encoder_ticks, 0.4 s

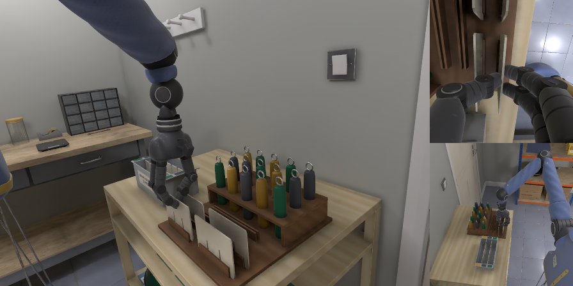R joints 0 109 -14 131 -70 8 -40, 428 -568 115, -6 1 -100, -98 18 7, 0, tips 0 -9 176, 15 10 178, -15 10 178. Torso joints 708. Base. Camera 67 -1084 432, 68 67 -28, 68 -73 -10
2046,3287,1892,3544,1255,2138,1594,0,0,-9,176,15,10,178,-15,10,178,708,0,0,2048

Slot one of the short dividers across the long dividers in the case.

2072,3343,1955,3561,1231,2228,1590,0,0,12,165,15,-7,170,-15,-7,170,708,0,0,2048
